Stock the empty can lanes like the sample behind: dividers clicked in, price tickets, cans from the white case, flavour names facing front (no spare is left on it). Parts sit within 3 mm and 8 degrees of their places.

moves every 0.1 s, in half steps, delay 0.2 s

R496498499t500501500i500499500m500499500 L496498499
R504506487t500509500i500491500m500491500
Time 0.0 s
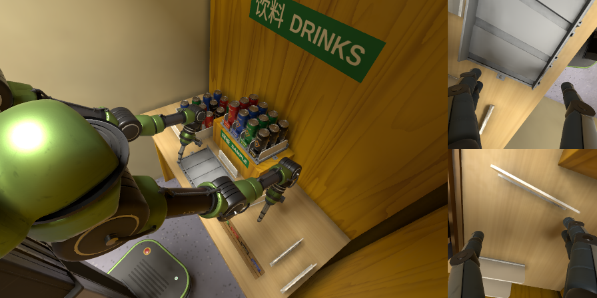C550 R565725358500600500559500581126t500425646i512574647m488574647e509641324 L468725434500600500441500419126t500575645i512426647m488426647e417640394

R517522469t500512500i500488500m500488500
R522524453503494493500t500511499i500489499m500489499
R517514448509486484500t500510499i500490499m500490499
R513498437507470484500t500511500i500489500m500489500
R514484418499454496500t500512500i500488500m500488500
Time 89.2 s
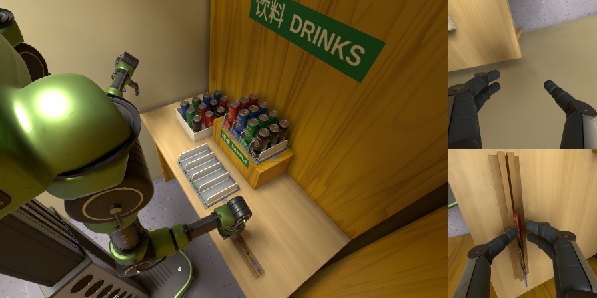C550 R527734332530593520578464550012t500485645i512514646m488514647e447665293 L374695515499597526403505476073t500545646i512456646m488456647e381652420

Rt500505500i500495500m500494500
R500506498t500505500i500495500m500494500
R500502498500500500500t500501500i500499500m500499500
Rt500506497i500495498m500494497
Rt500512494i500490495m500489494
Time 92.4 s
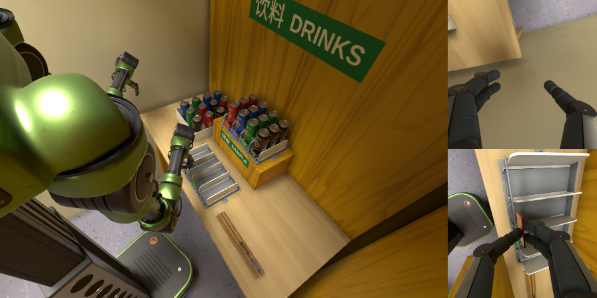C550 R467719409524596516581471551000t500493644i512507646m488507647e460664319 L374696515499597526403505476073t500545646i512456646m488456647e381652420

R467552553
R484556527500500502500
R494544509
R500526500
hold
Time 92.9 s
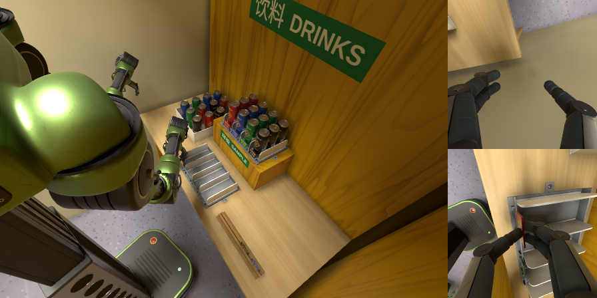C550 R458729424522597513582474552000t500493644i512507646m488507647e459657339 L374696515499597526403505476073t500545646i512456646m488456647e381652419

hold
hold
hold
Rt500514494m500486493
hold
hold
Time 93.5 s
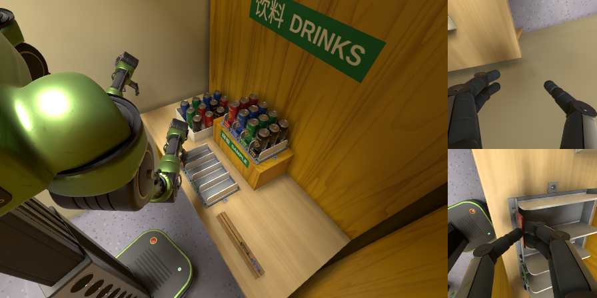C550 R458731424522597514582475552000t500493644i512507646m488507647e459657340 L374696515499597526403505476073t500545646i512456646m488456647e381652419

hold
R499506496500498500500
R497512494
R497518494
R499520494
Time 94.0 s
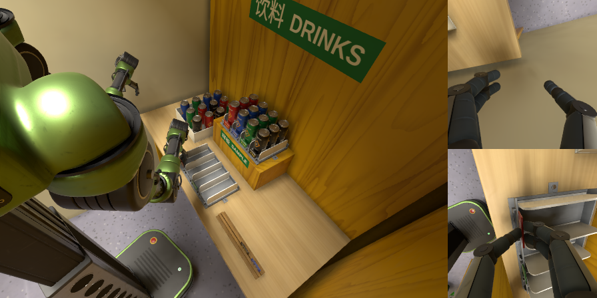C550 R458732424521597514581475552000t500492645i512507646m488507646e459657340 L374696515499597526403505476073t500545646i512456646m488456647e381652419

R501522496
R502524498
R500522500
R500514500
hold
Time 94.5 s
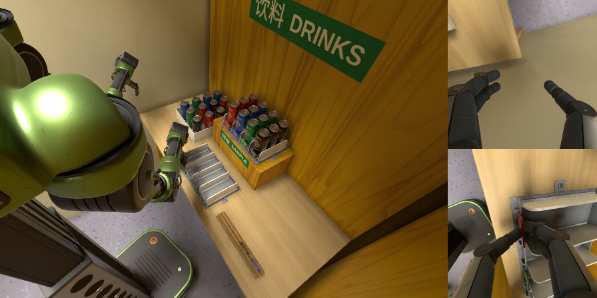C550 R458736423521597514581475553000t500492645i512507646m488507646e459656341 L374695515499597526403505476073t500545646i512456646m488456647e381652419

hold
hold
hold
hold
R500500498t500511495i500491496m500490496
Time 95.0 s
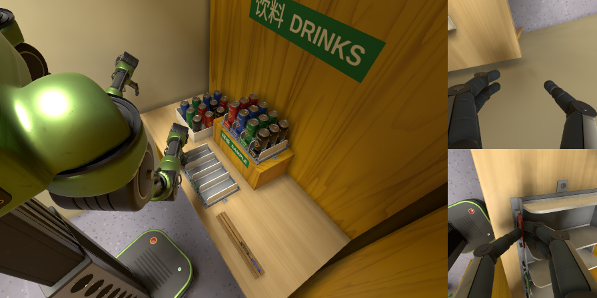C550 R458737423521597514581475553000t500492645i512507646m488507646e459656341 L374695515499597526403505476073t500545646i512456646m488456647e381652419

Rt500504499i500497499m500496499
Rt500499500i500501500m500501500
R502498498t500498500i500502500m500502500
R502496498t500497499i500503499m500503499
R502490498t500496500i500504500m500504500
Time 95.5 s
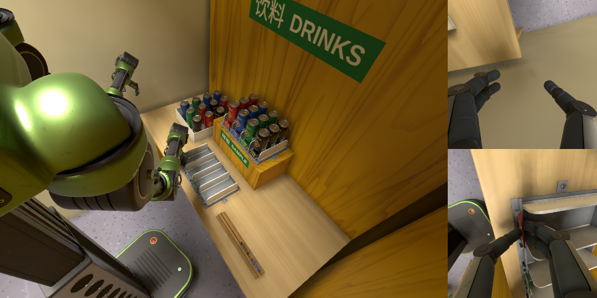C550 R457737423521597514581475553001t500491645i512509647m488508647e459656341 L374696515499597526403505476073t500545646i512456646m488456647e381652419

R499474496t500490500i500509500m500509500
R501454494
R508440486m500506500
R518436475502500500500
R536444449
